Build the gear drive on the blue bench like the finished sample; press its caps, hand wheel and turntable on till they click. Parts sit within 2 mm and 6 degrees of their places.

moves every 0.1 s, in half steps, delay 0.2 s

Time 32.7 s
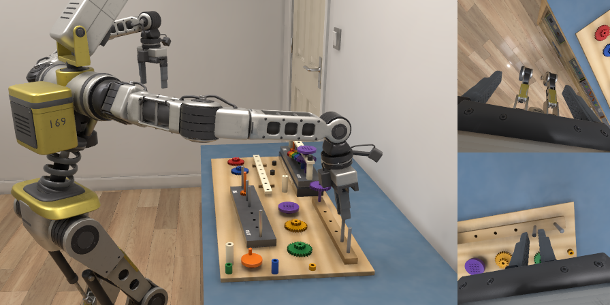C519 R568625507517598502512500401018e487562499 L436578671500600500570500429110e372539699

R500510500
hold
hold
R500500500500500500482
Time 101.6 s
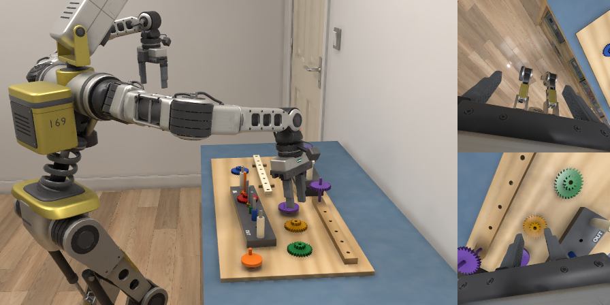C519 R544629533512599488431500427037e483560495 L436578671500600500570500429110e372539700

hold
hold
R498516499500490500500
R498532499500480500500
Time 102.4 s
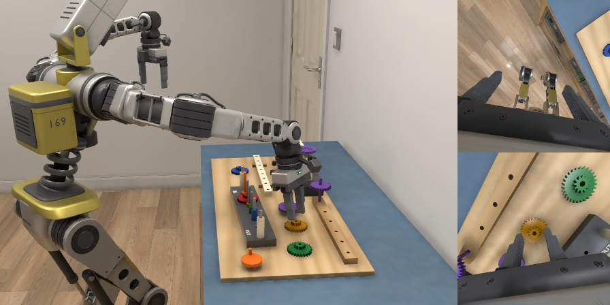C519 R544638532514598489439500421037e484560495 L436578671500600500570500429110e372539700

R500510500
hold
hold
R500500500500500500463
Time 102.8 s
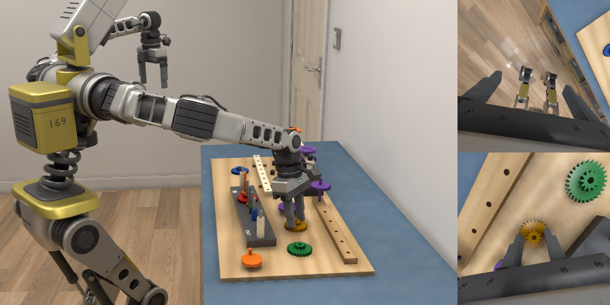C519 R544641532514598489439500421037e484561496 L436578671500600500570500429110e372539700

hold
hold
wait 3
R500482500
R496462502
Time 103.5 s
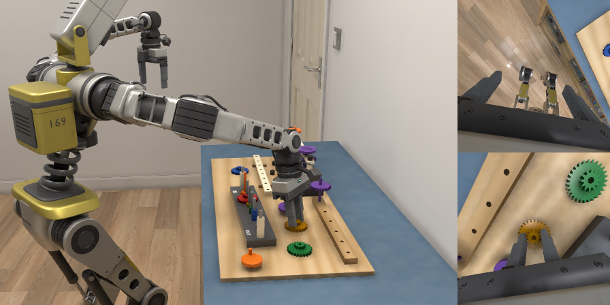C519 R544641532514598489439500421025e484561496 L436578671500600500570500429110e372539700

R487436510
R475420519
R456418531500504500500e478494483
R437428542500506500500
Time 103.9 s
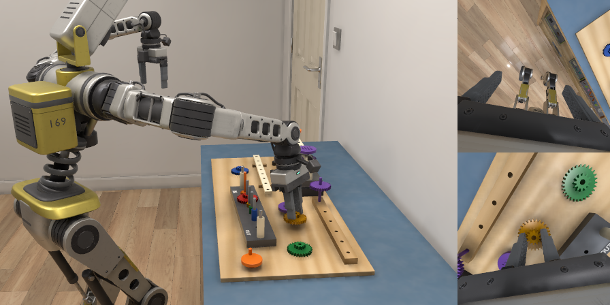C519 R543634533514598490439500421025e482559494 L436578671500600500570500429110e372539700

R423446554500506500500
R416462559499506502500
R419480559499506502500
R430494552
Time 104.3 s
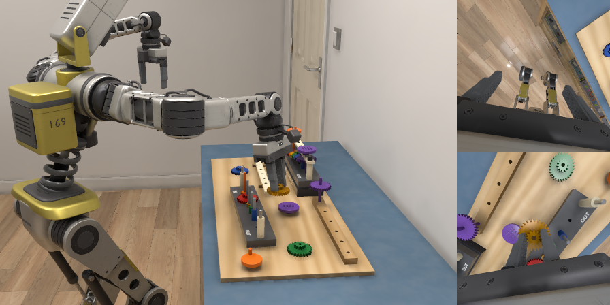C519 R528618543514598489436501423025e478558491 L436578671500600500570500429110e372539699

R450508535502504501500
R474516518
R489514507
hold
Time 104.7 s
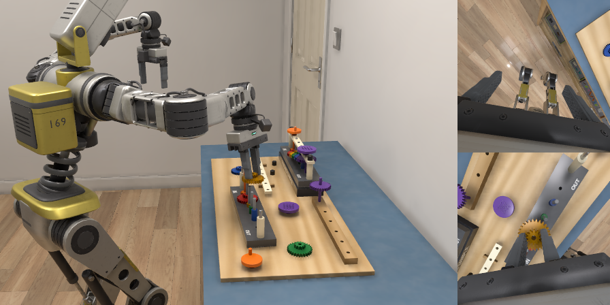C519 R516617553514598488433500425025e480558493 L436578671500600500570500429110e372539699

hold
hold
R502506501
R502512501
R502514501
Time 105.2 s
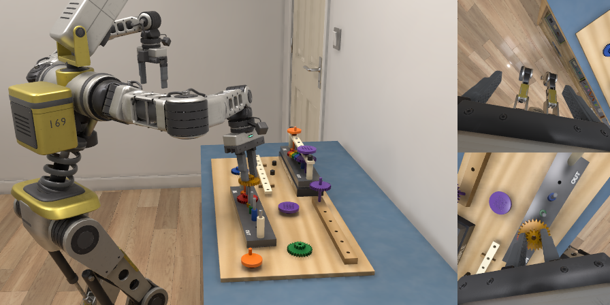C519 R515618553513598489433500425025e480558493 L436578671500600500570500429110e372539699

R500512500
R500512500
R500512500
R500508500
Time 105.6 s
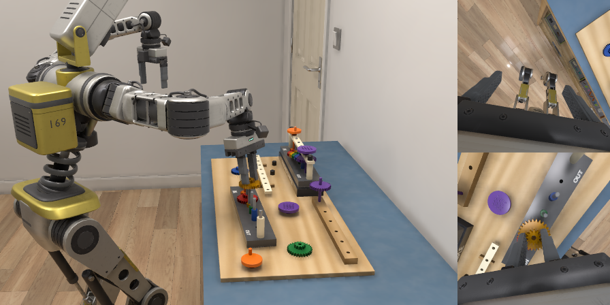C519 R515621553513598488433500425025e481559493 L436578671500600500570500429110e372539699

hold
hold
R498512499
R498526499
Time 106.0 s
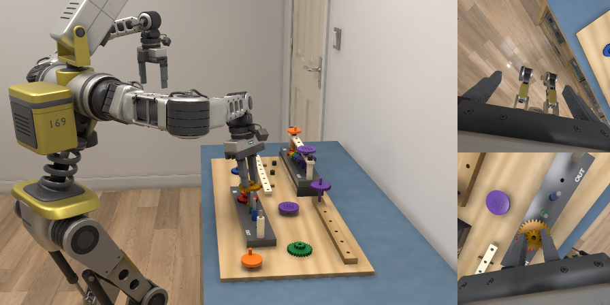C519 R515622553513598489433500425025e481559493 L436578671500600500570500429110e372539699

R500536500
R500538500
R500532500
R500524500
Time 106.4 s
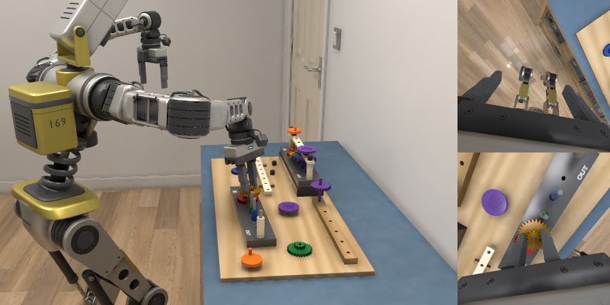C519 R515627553513598488433500425025e482559494 L436578671500600500570500429110e372539699

R500516500
R502510501
hold
hold
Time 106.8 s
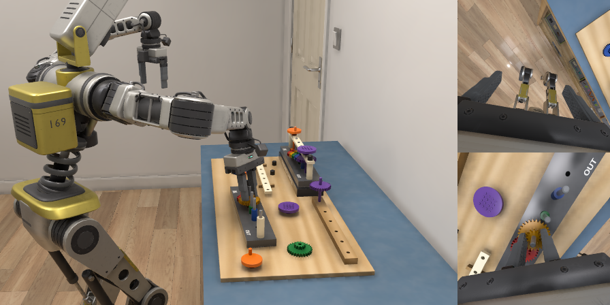C519 R515633553513598488433500425025e483559494 L436578671500600500570500429110e372539699

hold
R500500500500500500512
hold
hold
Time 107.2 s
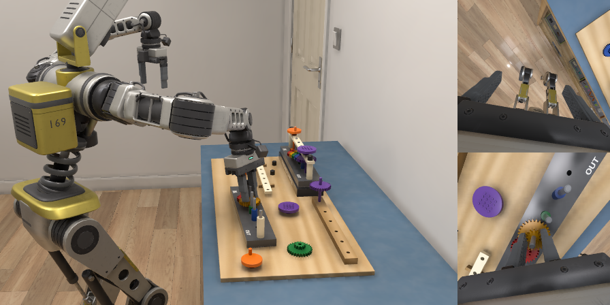C519 R515633553513598489433500425031e483559495 L436578671500600500570500429110e372539699

hold
R498492499
R498478499
R501458498
R504438495
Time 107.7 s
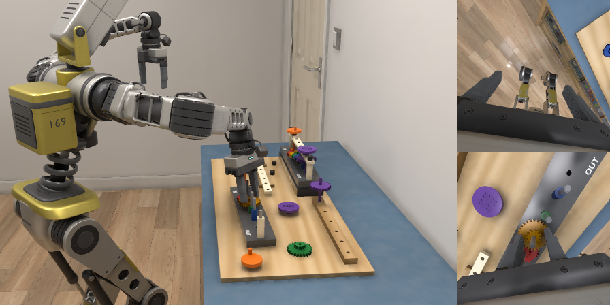C519 R515632553513598488433500425037e482559494 L436578671500600500570500429110e372539699

R510426480e476494482
R522424462
R534442440
R543470425500502500500
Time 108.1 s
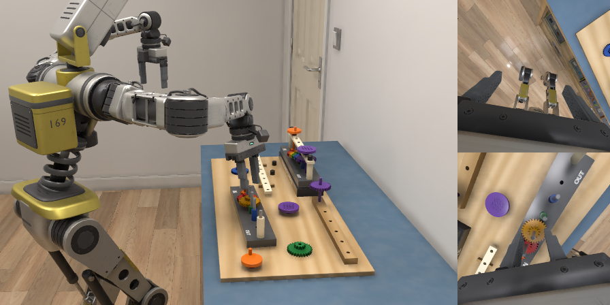C519 R517619550514598489433501425037e477557491 L436578671500600500570500429110e372539699

R549496417
R549516414
R549526414498502499500e479498488
R549528414
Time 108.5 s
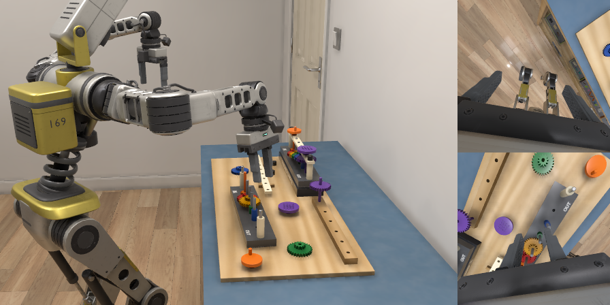C519 R526613534513599489433501426037e470554487 L436578671500600500570500429110e372539700

R549530417500502500500
R548534418
R542538426
R535542439
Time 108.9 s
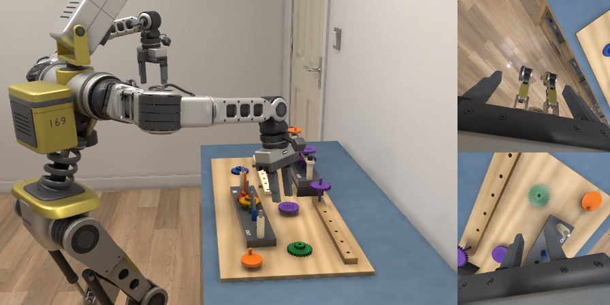C519 R536620516513599489432500427037e468554486 L436578671500600500570500429110e372539700

R525540458
R513532480
R505520491498502499500
R501510498
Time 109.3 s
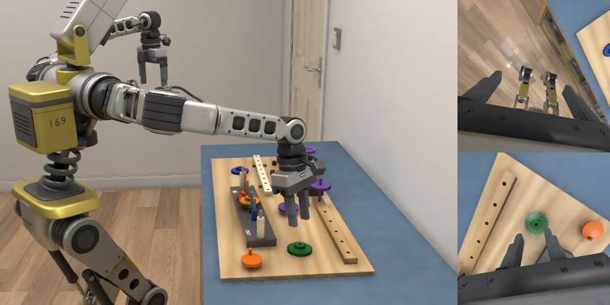C519 R543628504513599489432500427037e471555487 L436578671500600500570500429110e372539700

hold
hold
hold
R498508499500490500500
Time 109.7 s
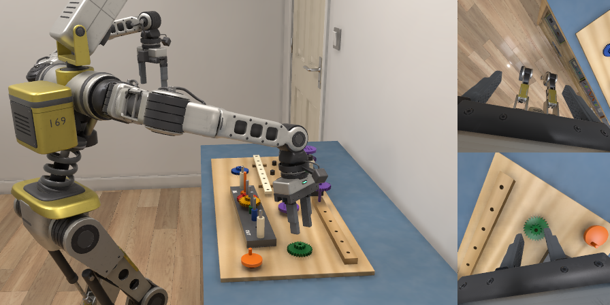C519 R543630504513598488431500428037e471555487 L436578671500600500570500429110e372539700

R498518499500482500500
R497528498500480500500
R498532499500480500500e498508499
R498534499500486500500
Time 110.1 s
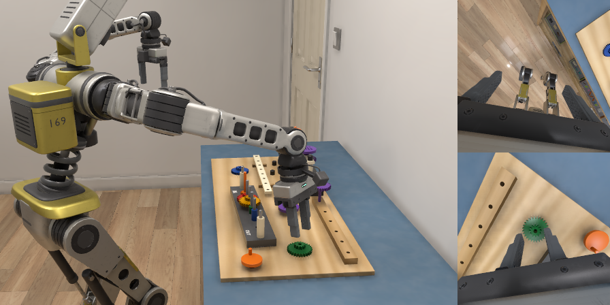C519 R543634503514598489439500421037e471555487 L436578671500600500570500429110e372539700

R500534500
R500526500
R501516498
hold
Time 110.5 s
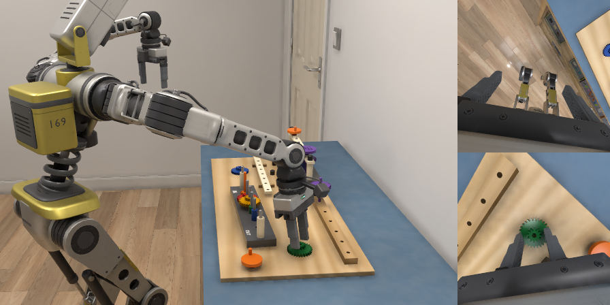C519 R543640503515598490444500417037e472556488 L436578671500600500570500429110e372539699

R500502500
R499500502500500500463
hold
R500500500
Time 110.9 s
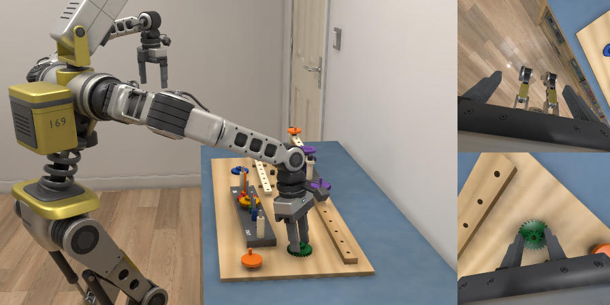C519 R543641503515598490444500417026e473557488 L436578671500600500570500429110e372539699

hold
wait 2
R499484502
R496464505
R488442516
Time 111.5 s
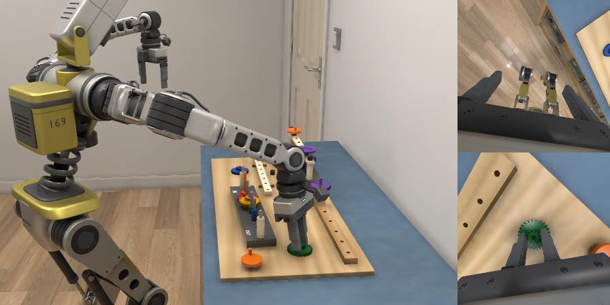C519 R543641503515598490444500417025e473557488 L436578671500600500570500429110e372539699

R478428531500502500500
R465428551e476492489
R455436569500502500500
R449448579500504500500
